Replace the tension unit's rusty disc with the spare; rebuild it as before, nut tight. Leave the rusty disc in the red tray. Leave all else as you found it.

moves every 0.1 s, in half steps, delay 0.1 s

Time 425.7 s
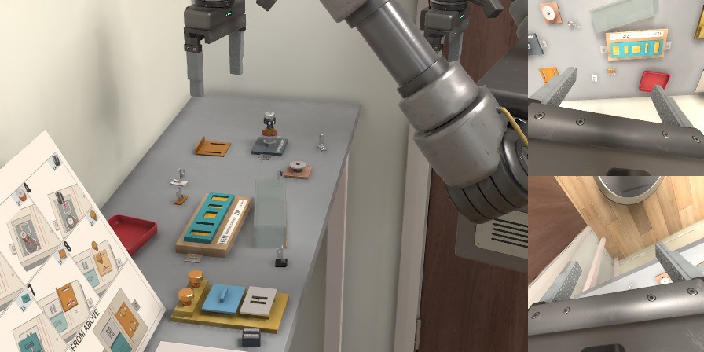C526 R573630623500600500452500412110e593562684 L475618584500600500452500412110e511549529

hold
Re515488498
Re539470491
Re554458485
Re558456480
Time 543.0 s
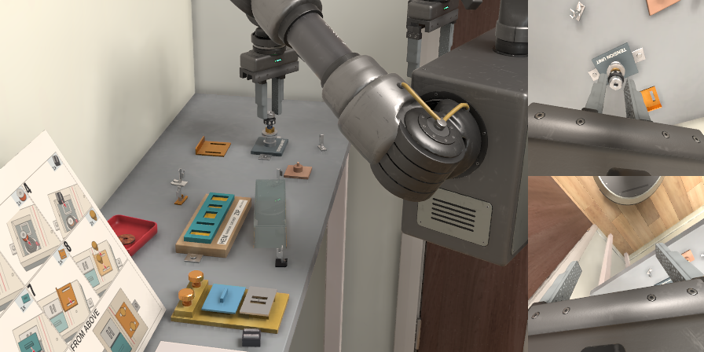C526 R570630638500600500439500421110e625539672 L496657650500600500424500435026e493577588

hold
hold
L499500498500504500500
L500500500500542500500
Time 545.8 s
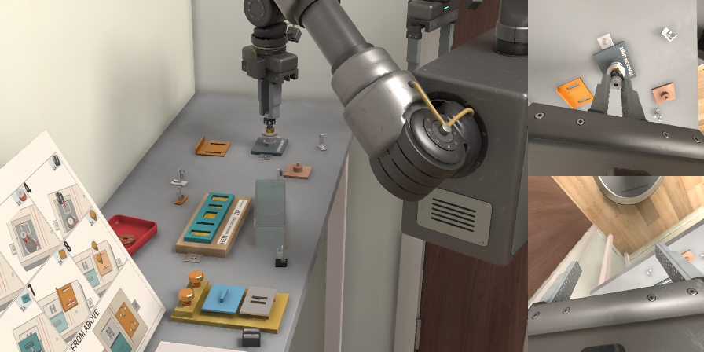C526 R570630638500600500439500421110e625539672 L496658650500600500559500419018e501567587

L500500500500614500500
L500500500500614500500
L500500500500612500500
L500500500500596500500
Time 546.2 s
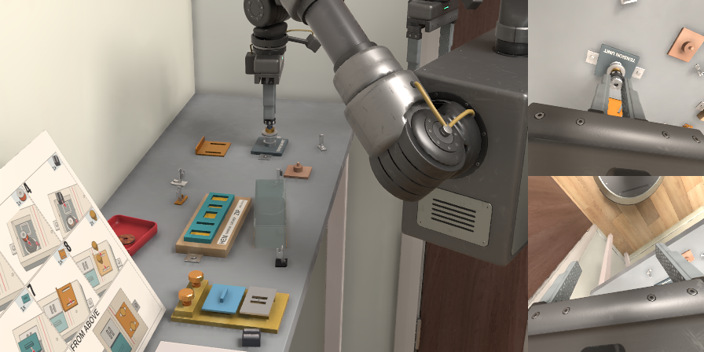C526 R570630638500600500439500421110e625539672 L496658650500600500479500402018e502566587

L500500500500580500500
L500500500500572500500e529482501
L500500500500550500500e536482503
L500500500500522500500
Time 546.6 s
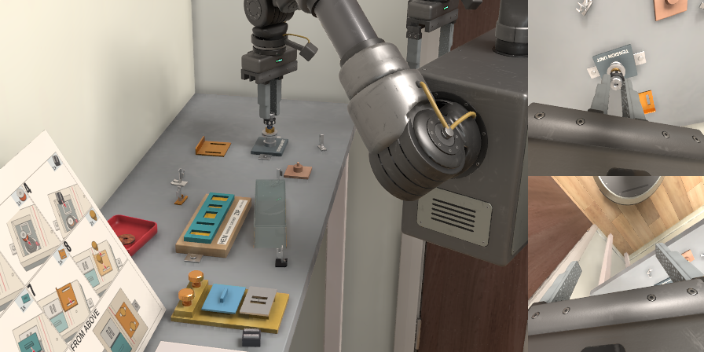C526 R570630638500600500439500421110e625539672 L496658650500600500429500430018e507562587

hold
hold
L499500498500500500510
L499500498500500500509
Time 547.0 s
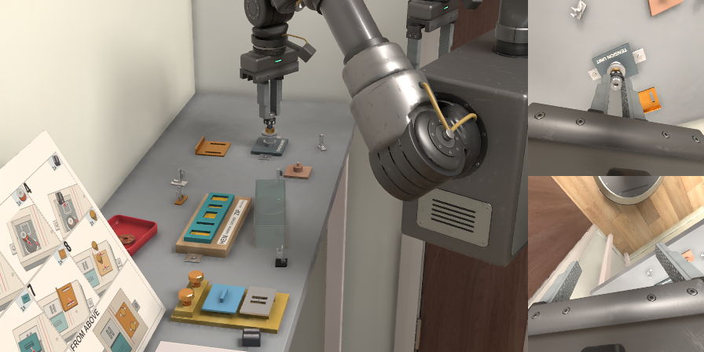C526 R570630638500600500439500421110e625539672 L496658650500600500426500433018e510561587

hold
L500500500
hold
L502500499500470500500
